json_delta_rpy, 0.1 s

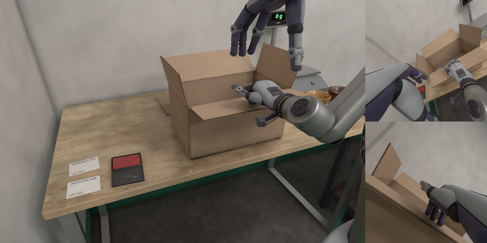R 455 -122 1106, 58 -32 -75, 66 -35 67, 0, tips 71 105 88, 24 55 108, 5 56 113, -12 51 107. L 316 60 1330, 0 0 -100, -97 24 0, 106, tips 17 12 136, 28 -115 137, 5 -116 138, -18 -116 134. Camera 75 493 1462, 66 -56 -51, -67 -75 -4

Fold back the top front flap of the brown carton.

{"right": {"position": {"x": 5.7, "y": -5.0, "z": 4.4}, "rotation": {"roll": 1.5, "pitch": 1.6, "yaw": -1.0}}}
